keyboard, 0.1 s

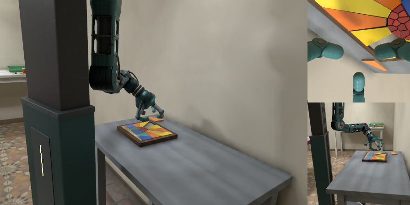R 15 342 1052, 39 83 40, -77 6 64, 48, tips 0 -32 136, 28 16 136, -28 16 137. Base. Camera 1230, 1 25 97, 100 -4 0

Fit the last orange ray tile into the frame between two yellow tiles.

> d5 r2 w25 e2 l1
